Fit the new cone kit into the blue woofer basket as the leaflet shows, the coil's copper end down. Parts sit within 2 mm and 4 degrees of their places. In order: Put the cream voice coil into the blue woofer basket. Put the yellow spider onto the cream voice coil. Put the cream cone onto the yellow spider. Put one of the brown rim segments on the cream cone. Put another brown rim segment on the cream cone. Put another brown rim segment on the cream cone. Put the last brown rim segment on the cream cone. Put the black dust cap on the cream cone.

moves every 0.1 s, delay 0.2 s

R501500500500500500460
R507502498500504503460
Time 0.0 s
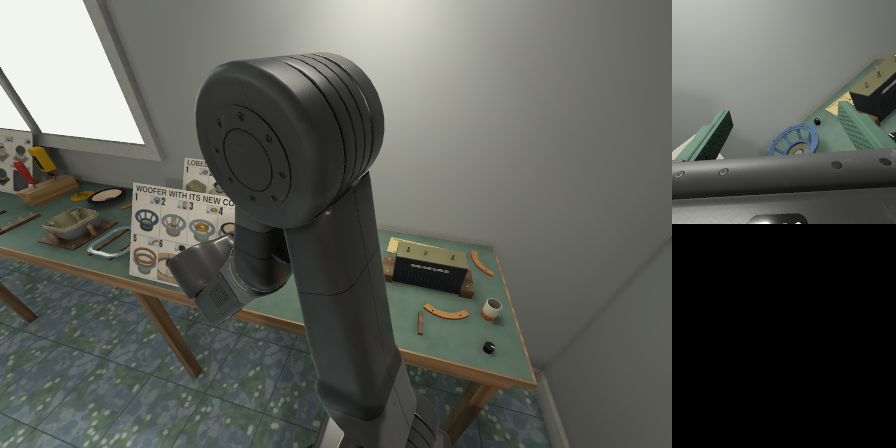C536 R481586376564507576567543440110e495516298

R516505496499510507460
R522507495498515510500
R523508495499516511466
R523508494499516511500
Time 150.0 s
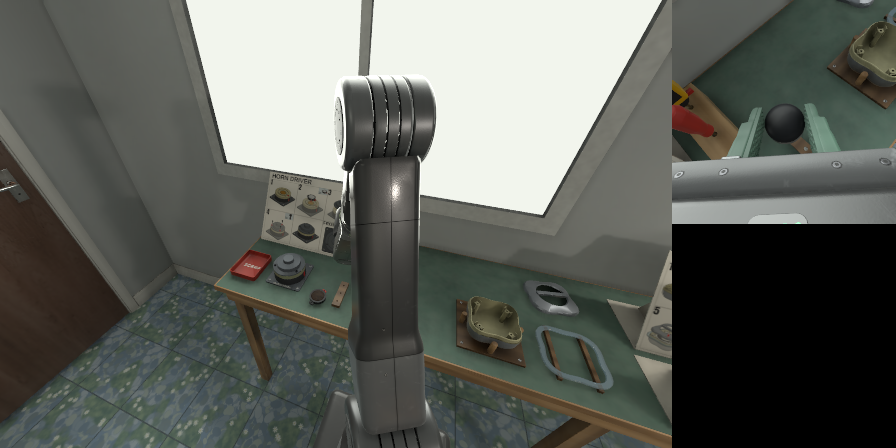C536 R547633402564568535548500412041e514521327

R462461508500485500500
R463462508500485500500
R470470506500488500500
R480479504500491500500
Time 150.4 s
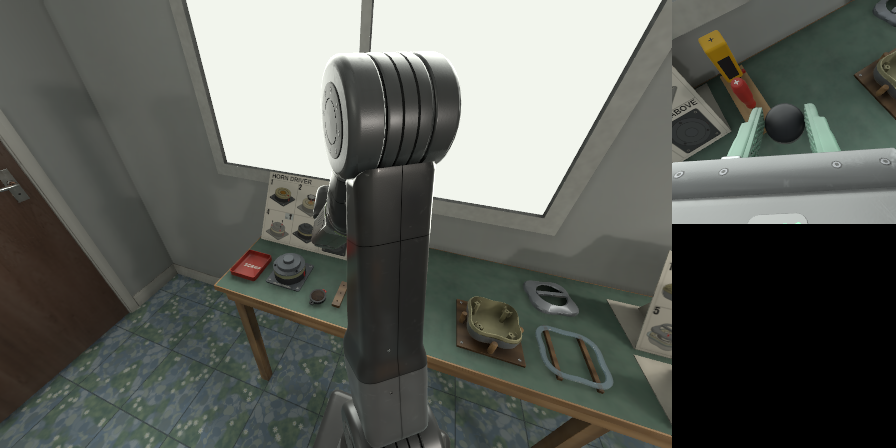C536 R529615406553568550569499427041e512515308

R490489502
hold
hold
hold
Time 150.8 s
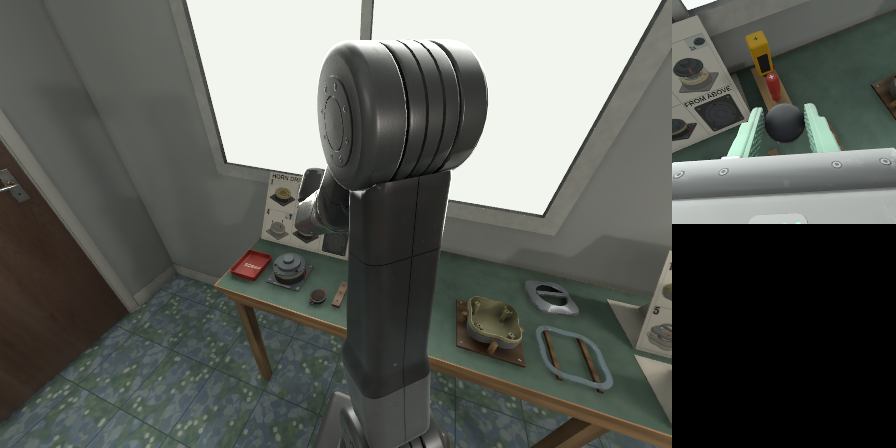C536 R521607408548568556576499435041e513514304

hold
R501499499
B500499500
B500495500
B501491500
B501487500
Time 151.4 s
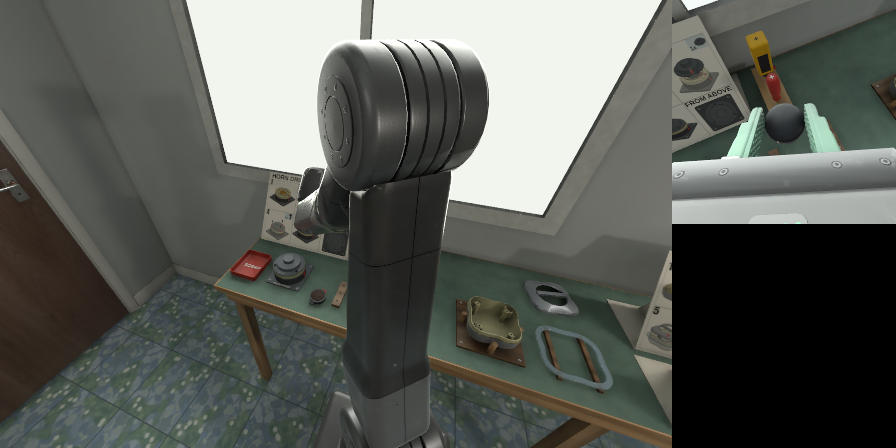C536 R521607407548568555576499435041e513514304

B501484500
B501481500
B501477500
B501473500
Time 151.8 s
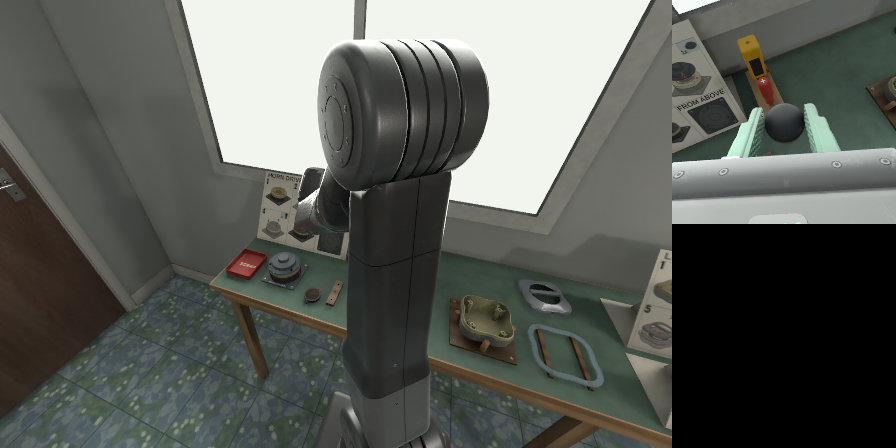C536 R521607407548568555576499435041e512514304

B501470500
B502467500
B502464499
B502460499
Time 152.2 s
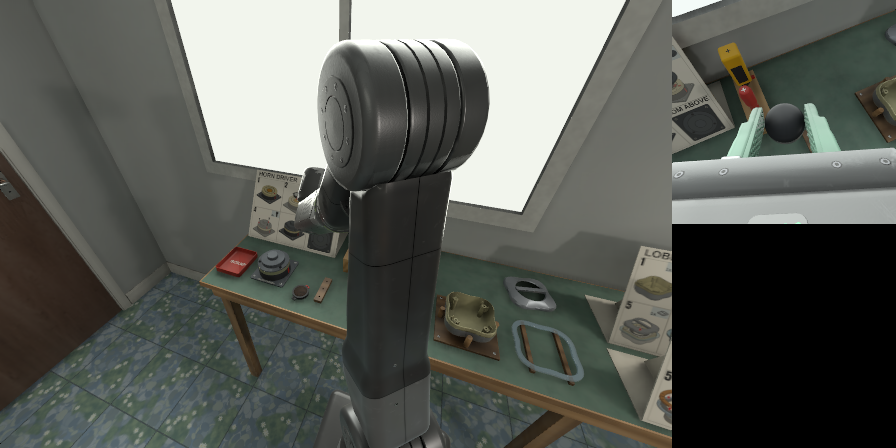C536 R521607407548568555576499435041e511514305

B502457500
B502454500
B502451500
B503448500
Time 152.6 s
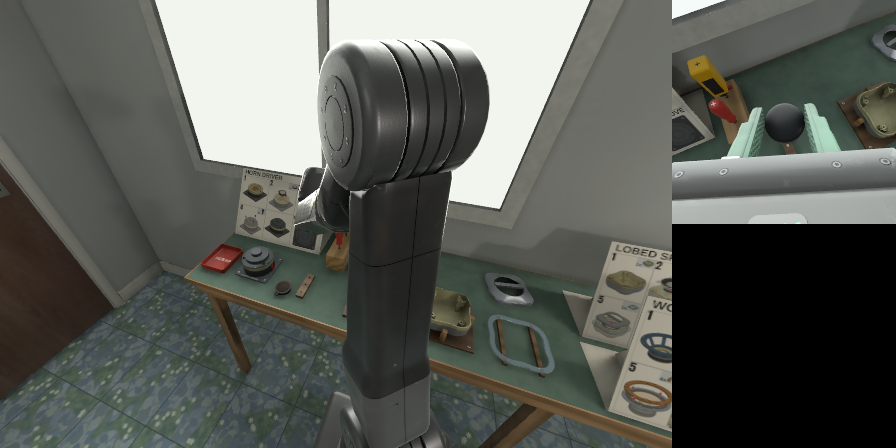C536 R521607407548568555576499435041e510514305

B503446500
B503443500
B503441499
B503439499
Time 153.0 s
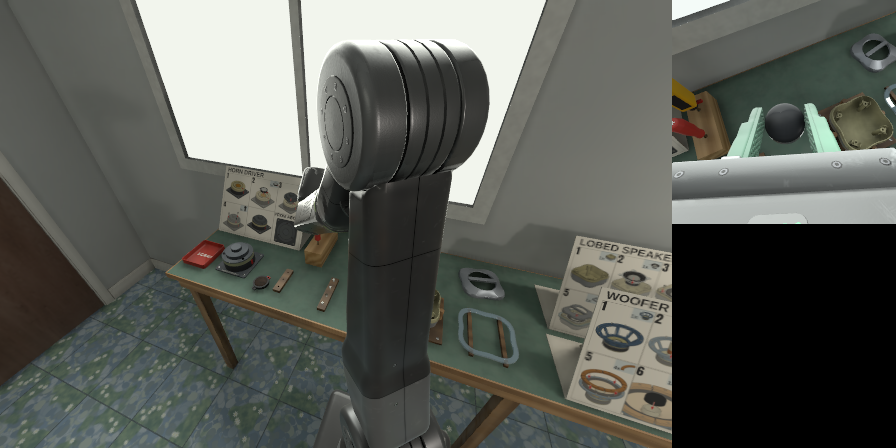C536 R521607407548568555576499435041e513514304

B503436500
B503434500
B503432500
B504431499
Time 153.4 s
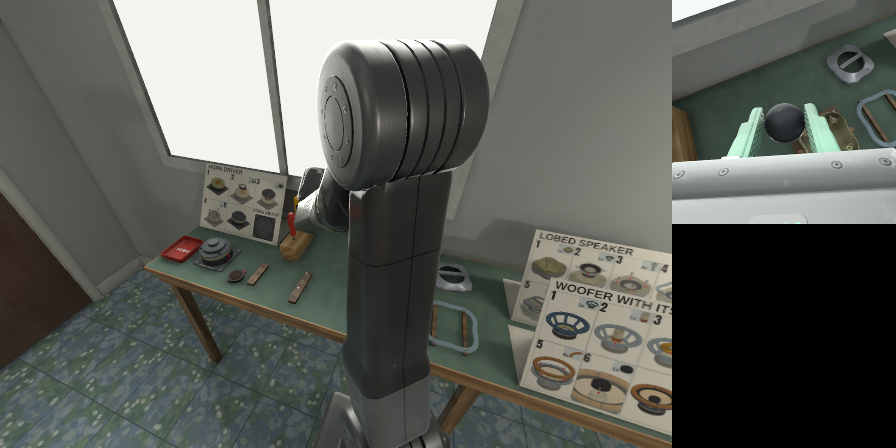C536 R521607407548568555576499435041e513514304

B504429500
B504428500
B503427500
B503426499
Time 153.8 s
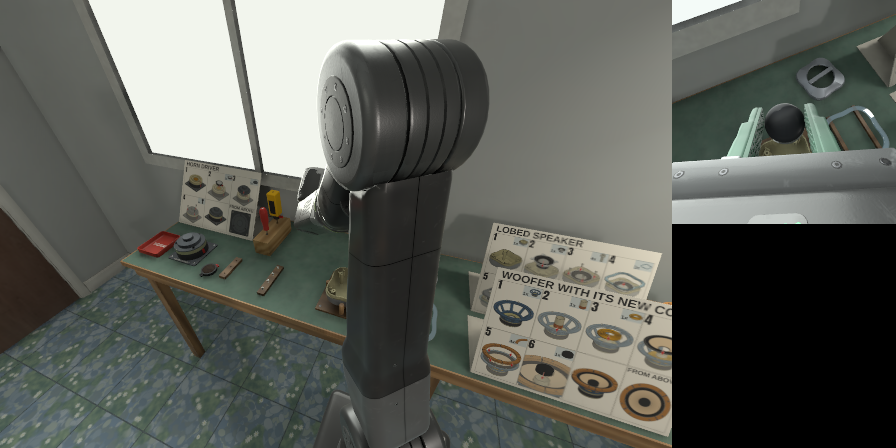C536 R521607407548568555576499435041e513514304

B504424499
B504424500
B504423500
B504423500
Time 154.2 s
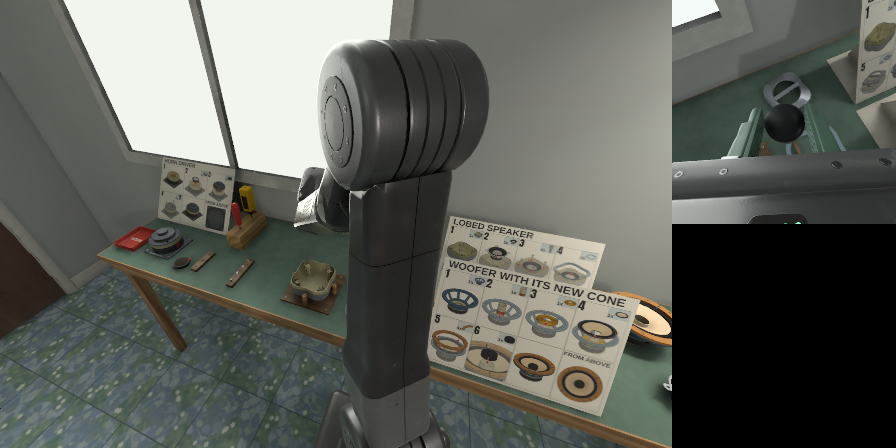C536 R521607407548568555576499435041e513514304

B504423499
B504423499
B504423500
B503423500
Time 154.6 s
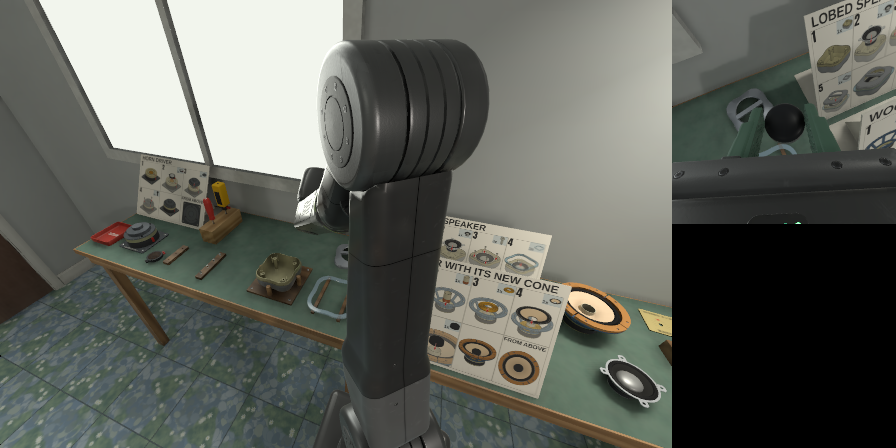C536 R521607407548568555576499435041e513514304

B503423499
B504424499
B504425500
B504426500
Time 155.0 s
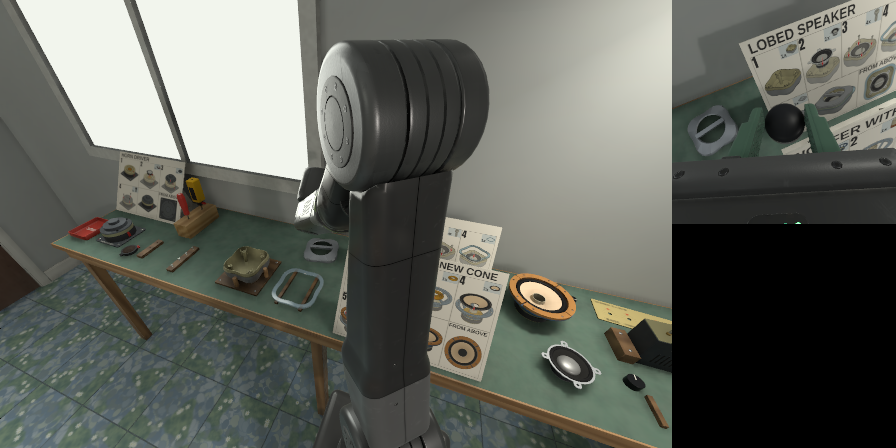C536 R521607408548568556576499435041e513514304

B504427500
B504429500
B503430500
B503432499
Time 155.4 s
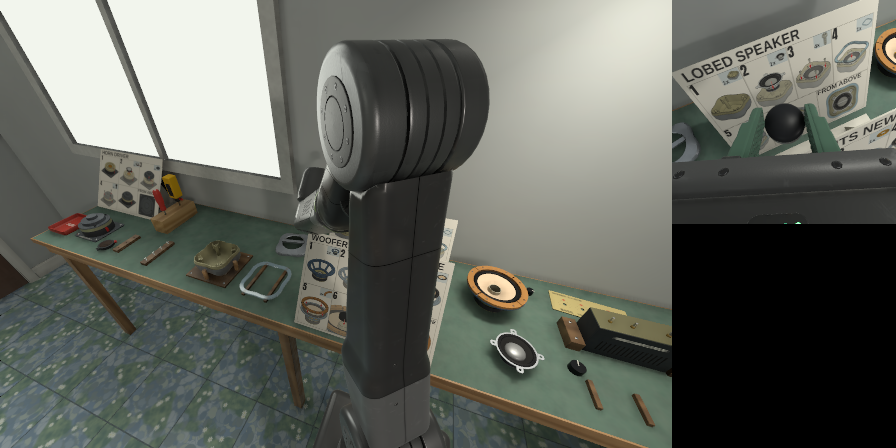C536 R521607408548568555576499435041e512514304

B503434499
B503436500
B503437500
B503439500
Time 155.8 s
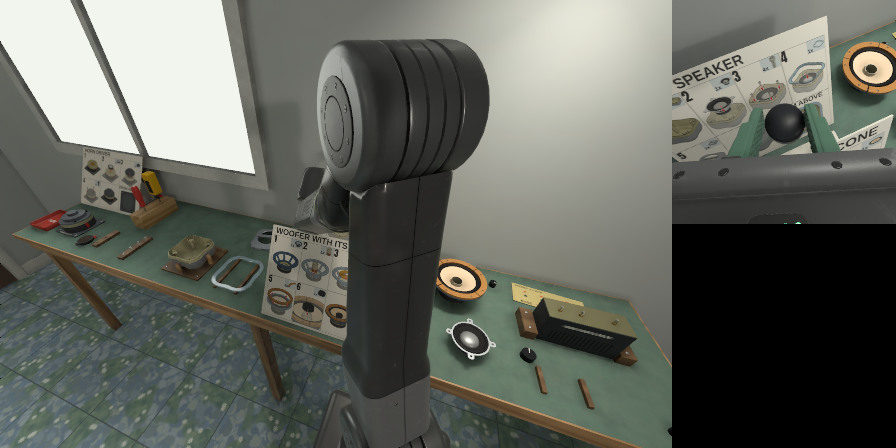C536 R521607407548568555576499435041e513514304

B503442499
B503445499
B503448500
B502450500
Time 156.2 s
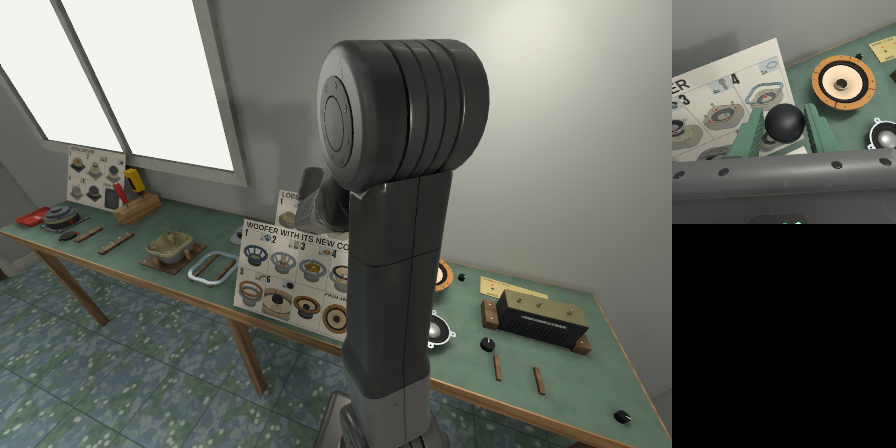C536 R521607408548568555576499435041e512514304

B502453500
B502456500
B502459500
B502462500
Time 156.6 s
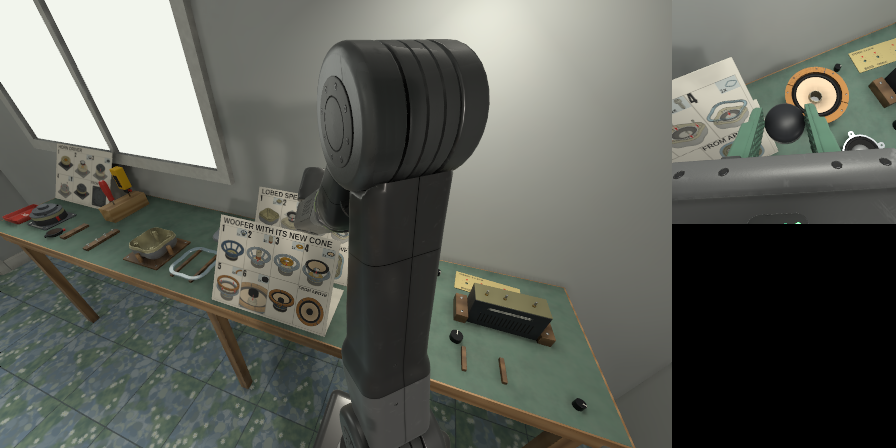C536 R521607408548568556576499435041e512514304

B502465500
B502468500
B501472500
B501476500
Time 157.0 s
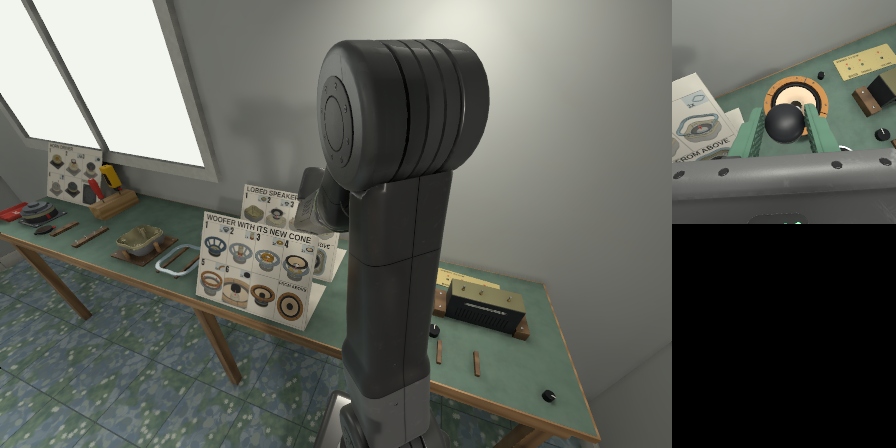C536 R521607408548568555576499435041e512514304

B501479499
B501482499
B501486500
B501490500
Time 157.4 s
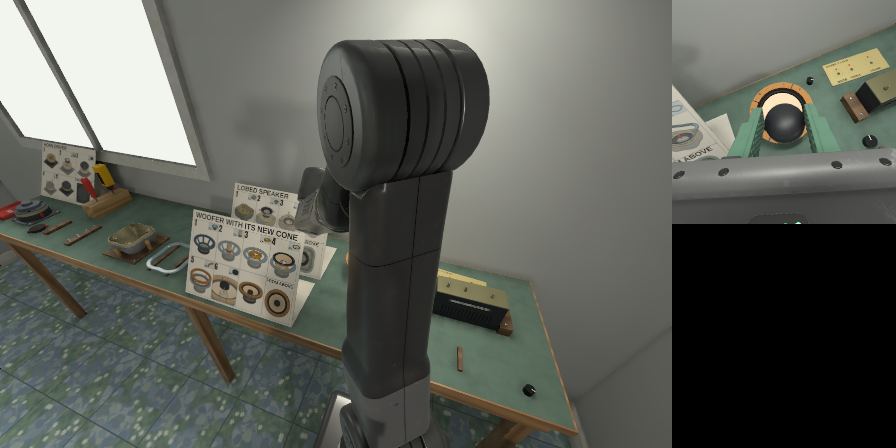C536 R521607408548568555576499435041e512514304

B500493500
hold
hold
hold
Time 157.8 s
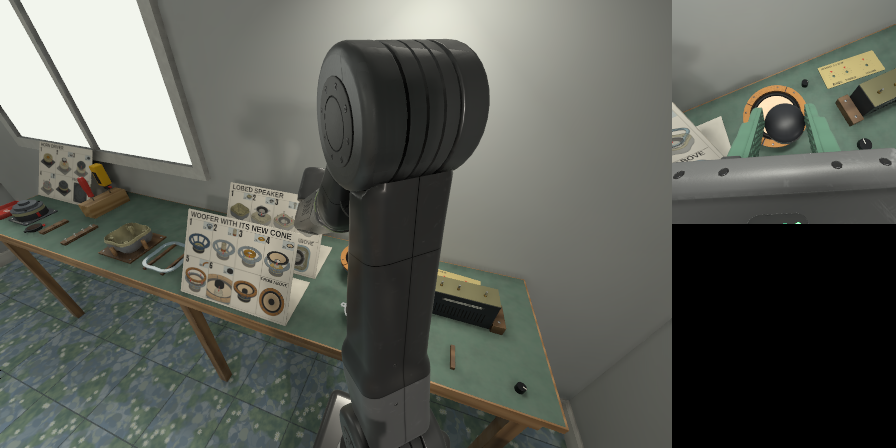C536 R521607408548568555576499435041e512514304

hold
hold
R504520509
R508541518
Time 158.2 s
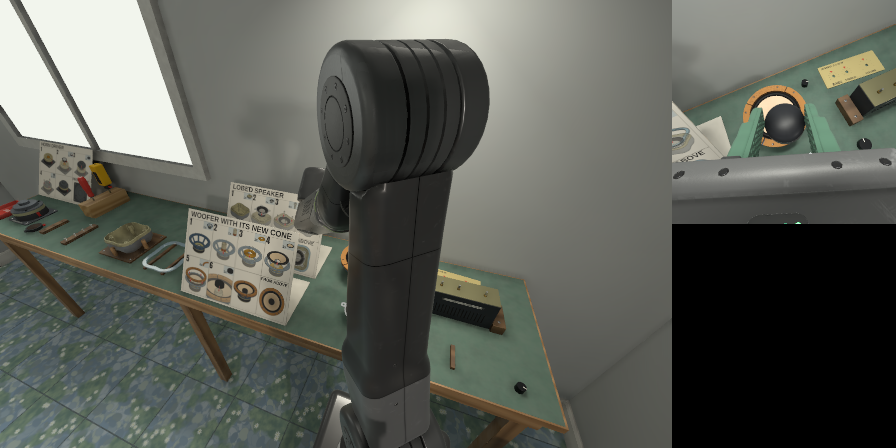C536 R521607407548568555576499435041e513514304

R510551524
R509550523
R509550522
R509549521501499500500
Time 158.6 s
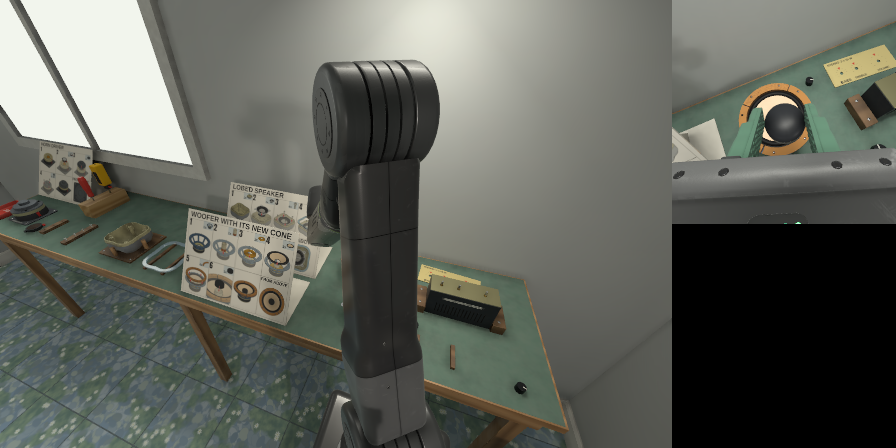C536 R524624415548568555576499435041e510518318

R509549521
R509549521
R509548519500499501500
R507544516
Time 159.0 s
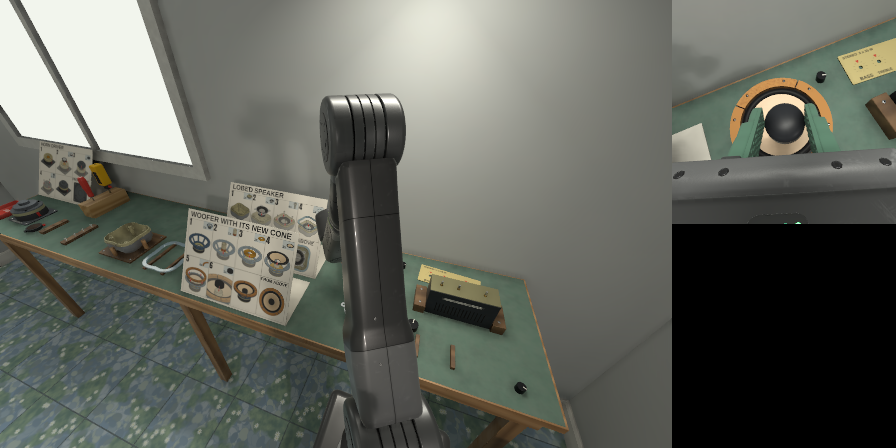C536 R528648426548568556576499435041e510532345

R505532510
R502519504
R501508500
hold
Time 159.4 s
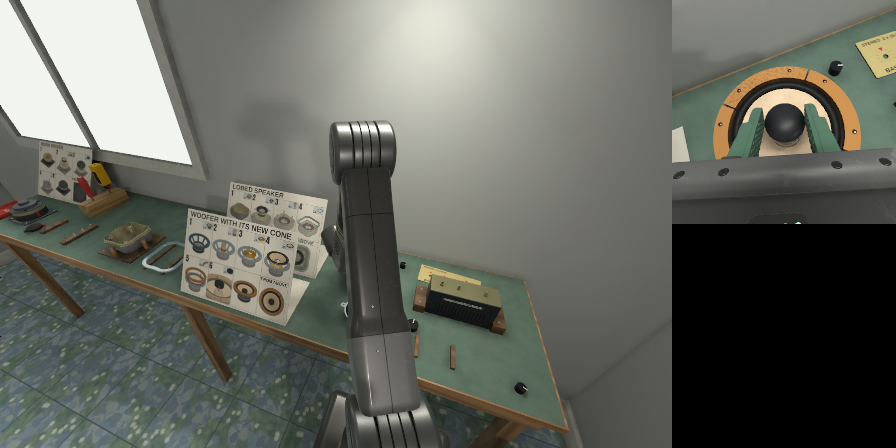C536 R530663431547568556577499436041e512542357

hold
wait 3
R500498498
hold
hold
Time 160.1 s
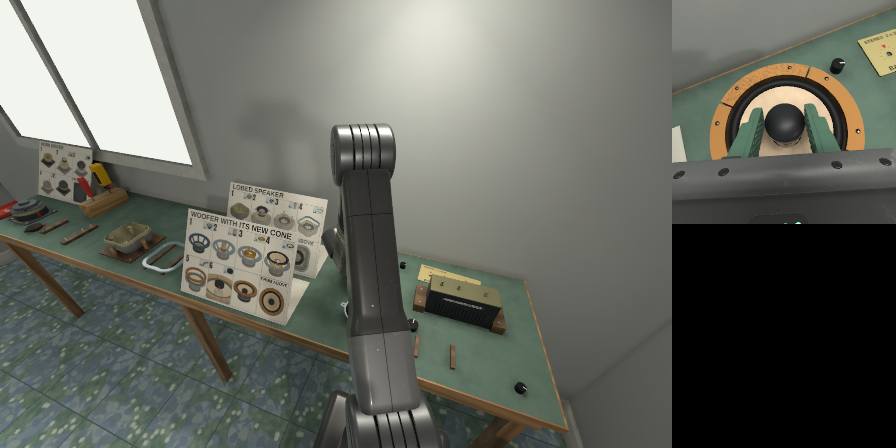C536 R530663431547568556577499436041e512543358

hold
R500500499
R500501499501500500500
R500503499
R501504499
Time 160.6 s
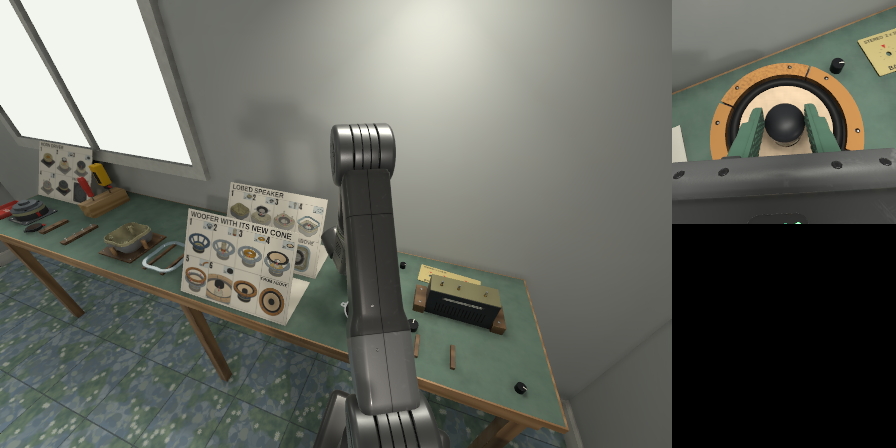C536 R530663431547568556577500436041e512543358

R501504499
R500504499
R500505499
R500505499
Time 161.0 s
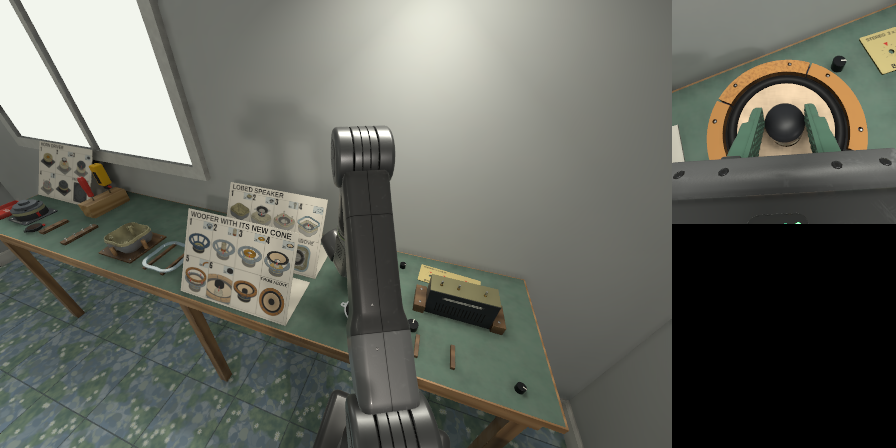C536 R530666431547568556577500436041e512544360

R501504499
R501504499
R500505498
R500505499
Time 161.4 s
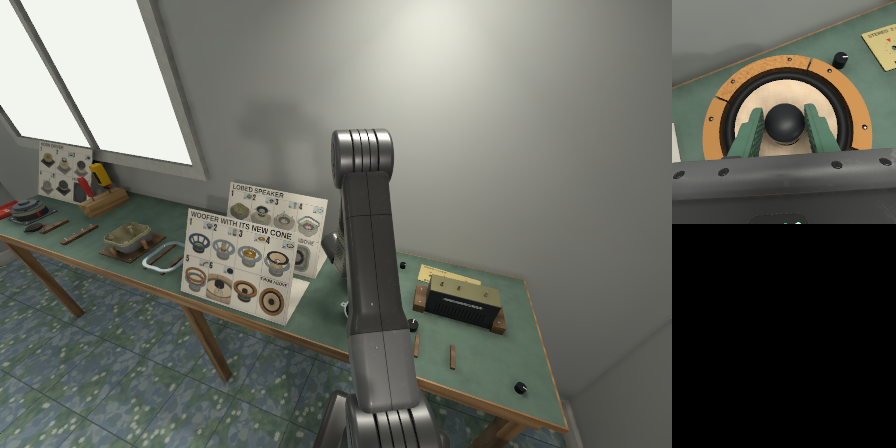C536 R530668431547568556577500436041e513546361

R500504499
R501504499
R501504498
R501505499
